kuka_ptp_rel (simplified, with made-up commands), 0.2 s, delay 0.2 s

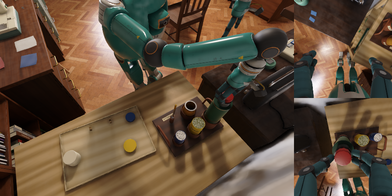R joints 94 41 -38 50 66 -112 142, 628 -238 258, 0 1 -100, -47 -88 -1, 42, tips 0 -30 146, 12 29 146, -12 29 147. L joints 110 48 -68 89 -78 100 -23, 490 81 292, 0 -1 -100, 0 -100 1, 126, tips 0 75 145, 12 -74 147, -12 -74 147. Torso joints 458. Base. Camera 588 -661 742, -35 41 -84, 79 61 -3

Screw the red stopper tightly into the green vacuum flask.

R: PTP_REL {A1 0.03, A2 0.45, A3 -0.63, A4 0.38, A5 0.85, A6 0.25, A7 -22.49}
R: GRIP(42.5)
